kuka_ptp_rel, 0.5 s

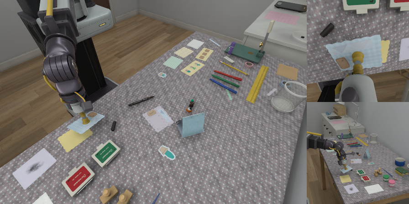R joints 31 83 40 40 0 -67 -40, 572 -310 54, 23 -13 -96, 15 -97 17, 0. Torso joints 560. Camera 933 -381 490, -42 50 -76, 77 64 0

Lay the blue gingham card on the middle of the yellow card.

PTP_REL {A1 3.80, A2 -2.53, A3 29.3, A4 29.3, A5 -0.03, A6 -11.00, A7 6.35}
